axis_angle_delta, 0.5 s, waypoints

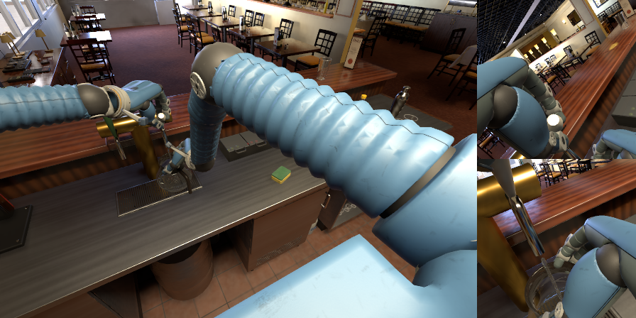R 924 -115 166, 46 56 -69, 77 -64 0, 96, tips 26 12 198, 37 133 200, 7 135 200, -22 134 194. L 895 -111 411, 37 -24 -90, -68 59 -43, 17, tips 26 -51 198, 37 -93 200, 7 -95 199, -22 -89 194. Camera 104 -38 849, 67 -34 -66, -45 -89 0

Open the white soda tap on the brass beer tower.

right position: 0.0 0.0 0.1; rotation: 0.99 0.06 0.11 0.1; gripper: 8.1; thumb: 0.1 1.0 0.0; index: 0.0 -0.6 0.0; middle: -0.1 -0.3 0.0; ring: 0.0 -0.1 0.0
left position: -0.2 0.0 -0.2; rotation: 0.19 0.93 -0.30 0.5; gripper: 0.3; thumb: -0.2 -0.7 -0.2; index: 0.0 0.3 -0.1; middle: 0.0 0.2 0.0; ring: 0.0 -0.1 0.0
